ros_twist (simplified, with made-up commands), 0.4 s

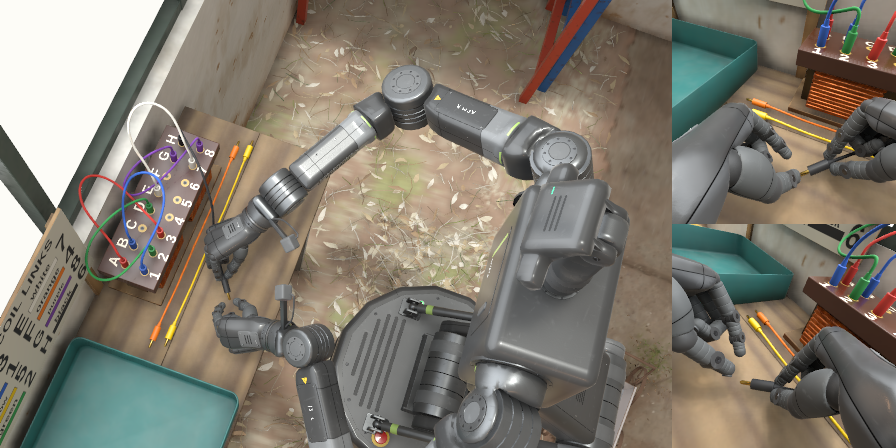R 539 61 37, -4 39 -92, 80 57 20, 0, tips 14 38 125, 16 56 127, 6 44 64, -10 41 57, -22 41 52. L 504 118 49, 40 -53 -74, -80 -61 0, 5, tips 15 -32 125, 16 -61 126, 7 -43 73, -10 -41 63, -21 -39 58. Base. Camera 341 439 1509, 1 -35 -94, -94 -32 10

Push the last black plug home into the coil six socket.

right_twist: {linear: {x: 0.023, y: -0.046, z: 0.123}, angular: {x: -0.35, y: -0.44, z: 0.29}}
right_gripper: {position: 0.000}
right_thumb: {thumb_x: 0.000, thumb_y: 0.005, thumb_z: -0.002}
right_index: {index_x: 0.000, index_y: 0.000, index_z: 0.000}
right_middle: {middle_x: 0.000, middle_y: 0.000, middle_z: 0.000}
right_ring: {ring_x: 0.001, ring_y: 0.003, ring_z: 0.003}
right_little: {little_x: -0.001, little_y: 0.000, little_z: 0.003}
left_twist: {linear: {x: -0.007, y: 0.007, z: 0.029}, angular: {x: 0.09, y: -0.05, z: -0.27}}
left_gripper: {position: 0.008}
left_thumb: {thumb_x: 0.000, thumb_y: 0.000, thumb_z: 0.000}
left_index: {index_x: 0.000, index_y: 0.000, index_z: 0.000}
left_middle: {middle_x: 0.000, middle_y: 0.000, middle_z: 0.000}
left_ring: {ring_x: 0.000, ring_y: 0.003, ring_z: 0.005}
left_little: {little_x: 0.000, little_y: 0.000, little_z: 0.000}
cmd_vel: {linear: {x: 0.000, y: 0.000}, angular: {z: 0.000}}
